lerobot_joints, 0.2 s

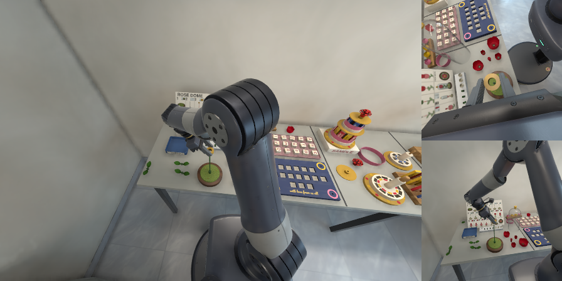R joints -44 37 82 -24 87 141, 399 205 250, 0 -57 -82, -100 1 0, 35. Torso joints 538. Base. Head 6 50. Camera 17 162 779, 63 6 -77, 10 -100 0
{"j1.pos": -44.1, "j2.pos": 36.6, "j3.pos": 82.2, "j4.pos": -23.8, "j5.pos": 87.0, "j6.pos": 141.2, "grip.pos": 32, "t1.pos": 537.9, "forward.pos": 0.0, "left.pos": 0.0, "turn_left.pos": 0.0, "pan.pos": 5.7, "tilt.pos": 50.3}

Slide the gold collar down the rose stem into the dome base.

{"j1.pos": -44.1, "j2.pos": 37.1, "j3.pos": 82.3, "j4.pos": -23.8, "j5.pos": 86.6, "j6.pos": 141.4, "grip.pos": 30, "t1.pos": 537.8, "forward.pos": 0.0, "left.pos": 0.0, "turn_left.pos": 0.0, "pan.pos": 5.7, "tilt.pos": 50.3}
